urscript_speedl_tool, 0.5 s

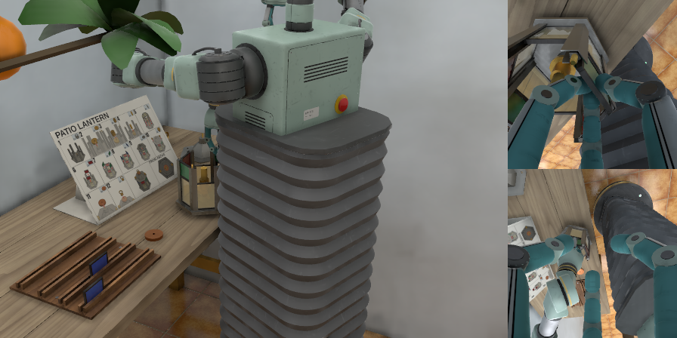R 72 346 1683, 0 100 0, 40 0 -92, 44, tips 0 -30 147, 26 15 147, -26 15 146. L -98 690 1579, 1 100 1, 78 -1 63, 1, tips 0 12 146, 5 -4 146, -5 -4 146. Base. Camera 854, 1 43 90, 100 -1 0

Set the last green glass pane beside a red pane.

speedl(in_tool([0.000, 0.000, 0.000, 0.00, 0.00, 0.00]), a=5) # right
rq_move(176) # right
set_thumb([0.000, 0.000, 0.000]) # right
set_index([0.000, 0.000, 0.000]) # right
set_middle([0.000, 0.000, 0.000]) # right
speedl(in_tool([0.000, 0.000, 0.013, 0.00, 0.00, 0.00]), a=5) # left
rq_move(230) # left
set_thumb([0.000, 0.048, 0.024]) # left
set_index([0.070, -0.040, 0.043]) # left
set_middle([-0.066, -0.039, 0.041]) # left
set_base([0.000, 0.000, 0.000])
